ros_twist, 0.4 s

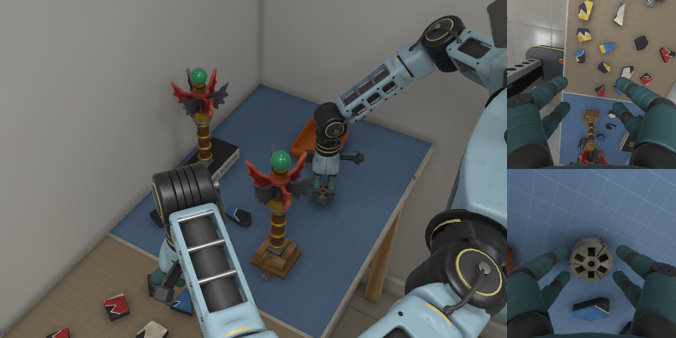R 454 -287 38, -1 0 -100, -39 92 1, 57, tips 19 -36 131, 19 37 131, -19 36 131, -19 -36 131. L 403 329 371, 0 0 -100, 99 15 0, 56, tips 18 36 131, 19 -36 131, -19 -36 131, -19 36 131. Base. Camera 75 723 1107, 37 -63 -68, -87 -50 0

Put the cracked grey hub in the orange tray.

right_twist: {linear: {x: -0.002, y: 0.001, z: -0.005}, angular: {x: 0.00, y: 0.00, z: 0.00}}
right_gripper: {position: 0.057}
right_thumb: {thumb_x: 0.000, thumb_y: 0.000, thumb_z: 0.000}
right_index: {index_x: 0.000, index_y: 0.000, index_z: 0.000}
right_middle: {middle_x: 0.000, middle_y: 0.000, middle_z: 0.000}
right_ring: {ring_x: 0.000, ring_y: 0.000, ring_z: 0.000}
left_twist: {linear: {x: 0.000, y: 0.000, z: 0.000}, angular: {x: 0.00, y: 0.00, z: 0.00}}
left_gripper: {position: 0.056}
left_thumb: {thumb_x: 0.000, thumb_y: 0.000, thumb_z: 0.000}
left_index: {index_x: 0.000, index_y: 0.000, index_z: 0.000}
left_middle: {middle_x: 0.000, middle_y: 0.000, middle_z: 0.000}
left_ring: {ring_x: 0.000, ring_y: 0.000, ring_z: 0.000}
cmd_vel: {linear: {x: 0.000, y: 0.000}, angular: {z: 0.000}}
